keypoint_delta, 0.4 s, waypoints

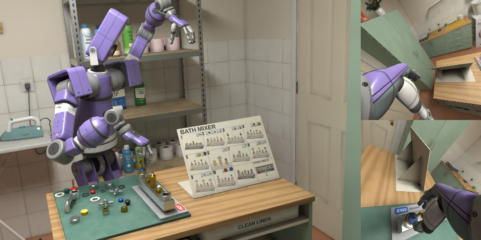R -201 555 1568, -1 100 0, 96 1 -27, 41, tips 14 19 124, 23 75 125, 6 74 125, -10 40 65. L -2 88 2011, 0 100 0, -84 0 55, 96, tips 15 12 123, 21 -106 124, 4 -106 125, -13 -107 122. Base. Camera 704, -2 24 97, 100 7 0

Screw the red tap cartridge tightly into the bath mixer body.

R500473500505501499496501502t500500500i500500500m500500500r500500501 L500500500 B500500500
